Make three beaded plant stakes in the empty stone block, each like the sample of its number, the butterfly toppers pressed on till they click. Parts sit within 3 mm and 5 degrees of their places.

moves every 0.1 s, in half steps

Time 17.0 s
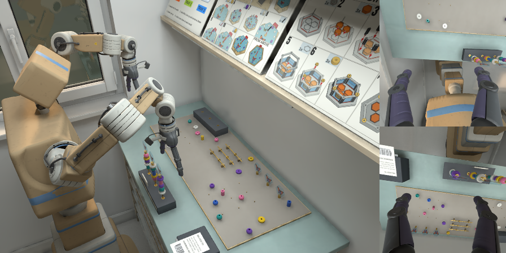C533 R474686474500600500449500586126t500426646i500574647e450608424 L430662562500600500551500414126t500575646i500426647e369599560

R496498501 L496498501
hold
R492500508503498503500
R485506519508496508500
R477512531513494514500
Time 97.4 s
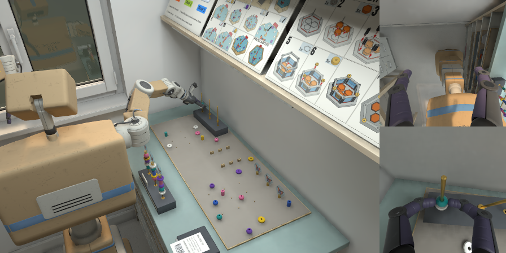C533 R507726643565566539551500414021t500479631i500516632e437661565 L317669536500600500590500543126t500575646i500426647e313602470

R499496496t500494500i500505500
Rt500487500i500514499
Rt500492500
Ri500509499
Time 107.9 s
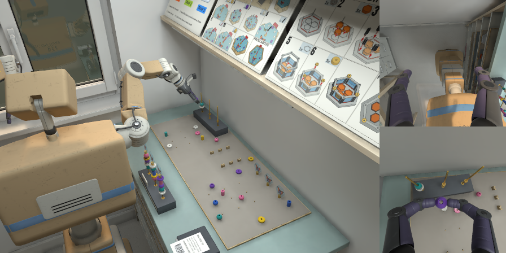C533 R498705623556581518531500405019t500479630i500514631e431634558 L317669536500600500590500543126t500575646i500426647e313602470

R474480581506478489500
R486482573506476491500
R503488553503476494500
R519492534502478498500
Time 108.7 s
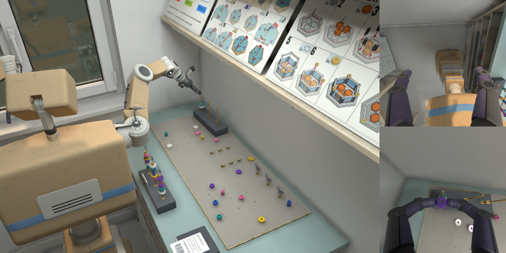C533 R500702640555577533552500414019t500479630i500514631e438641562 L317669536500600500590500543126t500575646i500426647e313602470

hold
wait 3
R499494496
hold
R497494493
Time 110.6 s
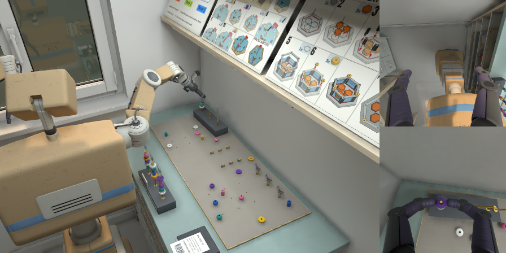C533 R506712643555577533552500414019t500479630i500514631e446650564 L316669536500600500590500543126t500575646i500426647e313602470

R501546496
R499532496
R499518496
R499506494
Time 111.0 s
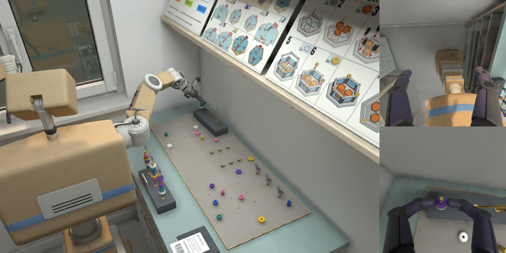C533 R507720643555577533552500414019t500479630i500514631e447655565 L317669536500600500590500543126t500575646i500426647e313602470

hold
hold
hold
R499496496t500501500i500499500
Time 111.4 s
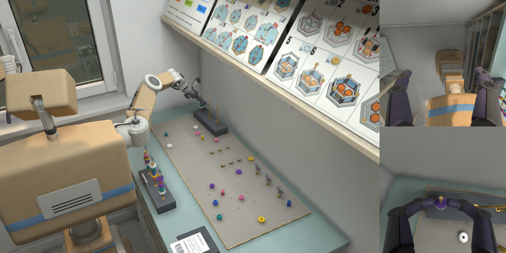C533 R507721643555577533552500414019t500479630i500514631e447655565 L317669536500600500590500543126t500575646i500426647e313602470

R499498496t500500499i500499500
Rt500498500i500502500
Rt500495500i500505500
Rt500490500i500513500
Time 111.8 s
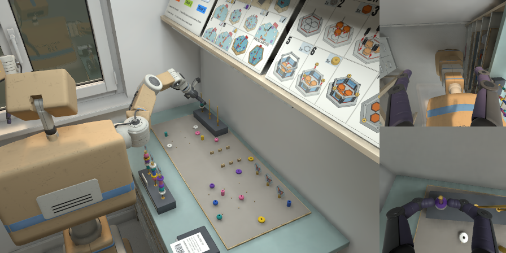C533 R507721643555577533552500414023t500477630i500516631e447656565 L317669536500600500590500543126t500575646i500426647e313602470

Rt500494500
Rt500498500i500508500
Rt500502500i500503500
hold
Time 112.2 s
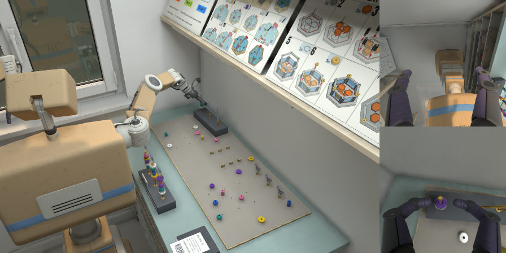C533 R507721643555577533552500414039t500471630i500527631e447656565 L317669536500600500590500543126t500575646i500426647e313602470

hold
R490490490
R475480481
R465472466500502500500
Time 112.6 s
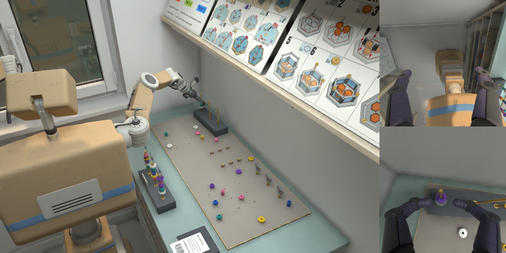C533 R503719641555577533552500414038t500472630i500527631e443653565 L317669536500600500590500543126t500575646i500426647e313602470

R463472445500508500500e435452487
R474478427500516498500
R491490411500524498500
R507500402500530498500
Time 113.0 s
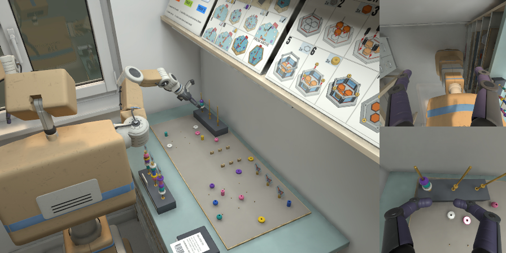C533 R499716627559576528543501410038t500472630i500527631e428643561 L316669536500600500590500543126t500575646i500426647e313602470

R515506397500532498500
R518508396498534498500
R518510394498536498500e481492491
R520510392499536496500e485492491
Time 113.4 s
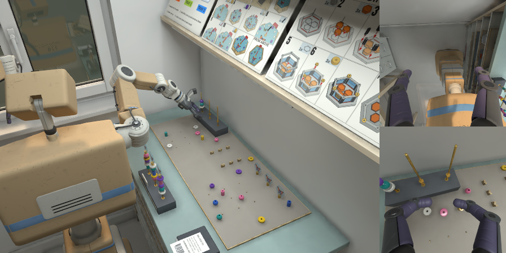C533 R503718602565575511516501401038t500472630i500527631e421640558 L317669536500600500590500543126t500575646i500426647e313602470

R520508394499534496500
R520508396498534498500
R520508394498536498500
R518510394499536496500
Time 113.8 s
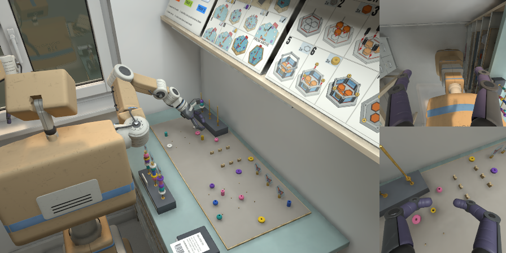C533 R508721579568573494490500400038t500472630i500527631e419639557 L317669536500600500590500543126t500575646i500426647e313602470

R517510397499534496500e508502503
R520508394498534498500
R520508394498534498500
R519508398498534498500
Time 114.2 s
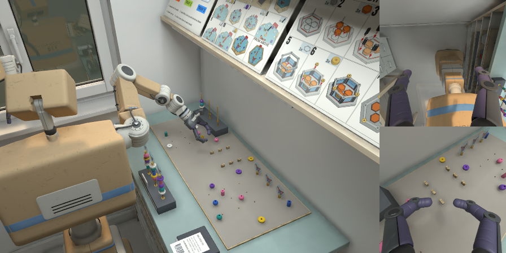C533 R512723556565572476466500406038t500472630i500527631e421639558 L317669536500600500590500543126t500575646i500426647e313602470

R518508394498534498500
R518508396498534498500e536506512
R518508394498534498500e544508514
R520508396496534497500e548512514
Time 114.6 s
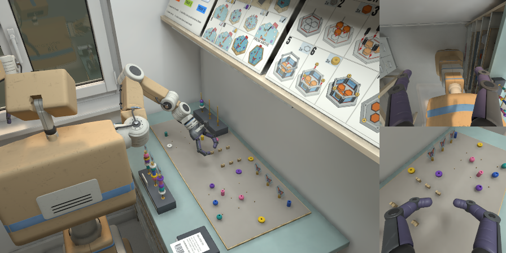C533 R516726532558570459443500418038t500472630i500527631e429640560 L317669536500600500590500543126t500575646i500426647e313602470

R520508394496534497500e557516514
R518510396498534498500e563516511
R518508396498534498500e568518507
R519508398496532497500e570522506
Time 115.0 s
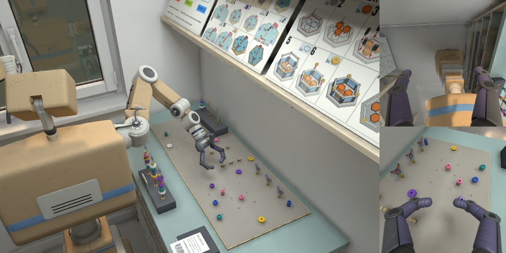C533 R520728510547569445424500435038t500472630i500527631e443643562 L317669536500600500590500543126t500575646i500426647e313602471

R517510399496532497500e577524501
R516510405498532498500
R514512417498530498500
R511514435498528498500
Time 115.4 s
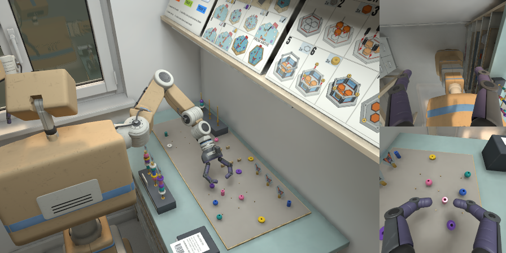C533 R523732490534567434411500455038t500472630i500527631e460649561 L317669536500600500590500543126t500575646i500426647e313602471

R507518457498526500500
R502522474498524500500
R500524490498520500500
R500520498498516500500
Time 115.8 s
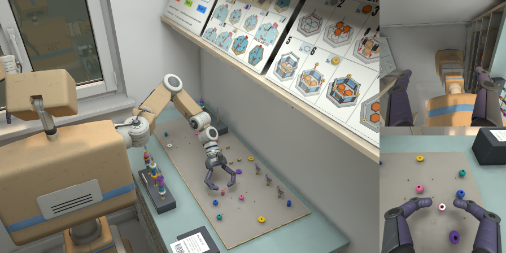C533 R524737486522566428405499470038t500472630i500527631e470653559 L317669536500600500590500543126t500575646i500426647e313602471

R500512498500512500500
R498506498
R498500498500502500500
R498498498
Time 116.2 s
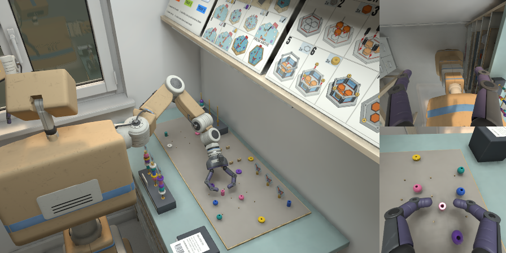C533 R524738486519565427403499474038t500472630i500527631e472654558 L317669536500600500590500543126t500575646i500426647e313602471

hold
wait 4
R500498500
hold
R500498498
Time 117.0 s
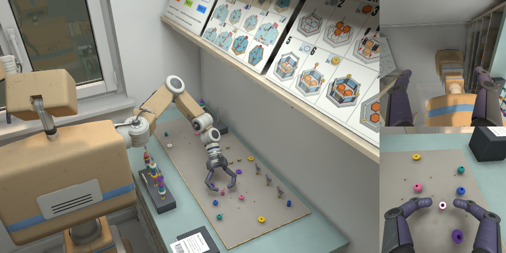C533 R524739486519565427403499474038t500472630i500527631e472655558 L317669536500600500590500543126t500575646i500426647e313602471

hold
hold
R498508498t500506500i500494500
R498520498t500512500i500488500
R498524498t500511500i500488500
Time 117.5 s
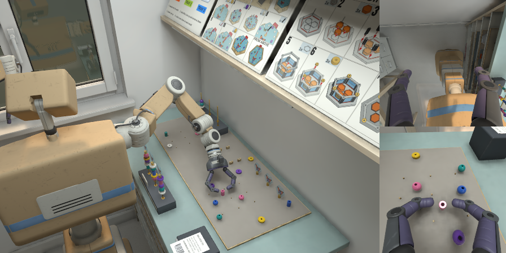C533 R524741486519565427403499474028t500478630i500522631e473656558 L317669536500600500590500543126t500575646i500426647e313602471

R498522498t500508500i500494500
R498516498t500501500i500498499
R498508498t500499498i500491496
R498502498t500507493i500479487
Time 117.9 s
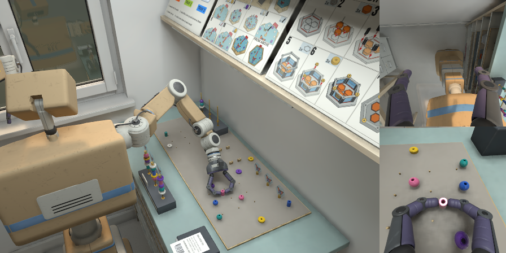C533 R524745486519565427403499474014t500484630i500515630e474659558 L317669536500600500590500543126t500575646i500426647e313602471

R498500498t500516489i500471479
Ri500475483
Rt500516491i500477485
Rt500512494i500480489
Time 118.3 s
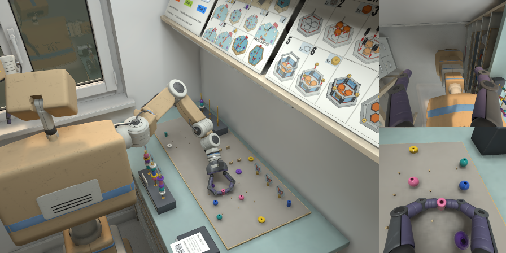C533 R524745486519565427403499474009t500485628i500510628e474659558 L317669536500600500590500543126t500575646i500426647e313602471

Rt500510496i500484492
R500496498t500507497i500488494
R498480502500498500500t500504498i500492496
R496462510500496500500t500503499i500494498
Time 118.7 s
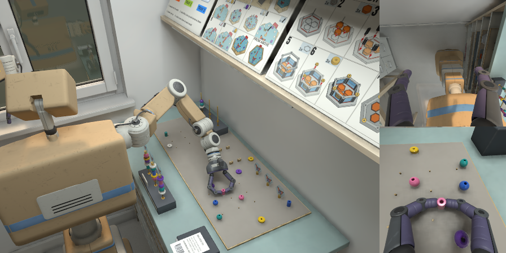C533 R524744487519566427404499474010t500484629i500510630e473658558 L317669536500600500590500543126t500575646i500426647e313602471

R490458535500488498500t500502499i500496498
R483460562500478500500t500501500i500498499e432464519
R480464582500472500500e418464518
R479468590500470500500t500501500i500498499e414470514
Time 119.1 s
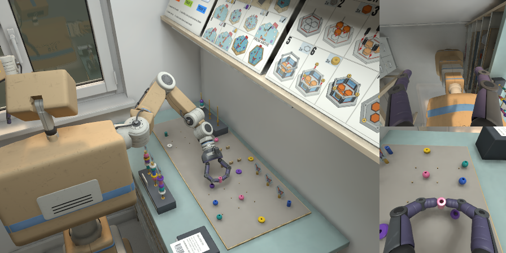C533 R521736500530566431408500460012t500483630i500511630e459650562 L316669536500600500590500543126t500575646i500426647e313603471

R477470598500468500500i500499499
R477472600500466500500t500500499
R477472600500466500500
R475470601500466500500t500502499i500497499
